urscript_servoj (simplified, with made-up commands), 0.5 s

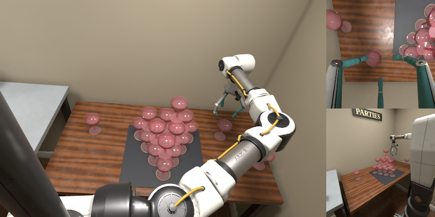R joints 102 62 -102 72 95 -89 -46, 608 -572 975, 0 0 -100, 57 82 0, 87, tips 0 -50 199, 44 25 199, -44 25 200. Torso joints 357. Base. Camera -130 -147 1733, 71 -10 -70, -7 -99 7
servoj([1.7787, 1.0778, -1.7740, 1.2485, 1.6590, -1.5495, -0.7971])
rq_move(128)
set_thumb([0.000, -0.050, 0.199])
set_index([0.044, 0.025, 0.199])
set_middle([-0.044, 0.025, 0.200])
set_torso([0.357])
set_base([0.000, 0.000, 0.0000])

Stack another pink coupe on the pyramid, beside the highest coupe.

servoj([1.6608, 1.0268, -1.8114, 1.0681, 1.6780, -1.4095, -0.9276])
set_index([0.043, 0.025, 0.200])
set_middle([-0.044, 0.025, 0.199])
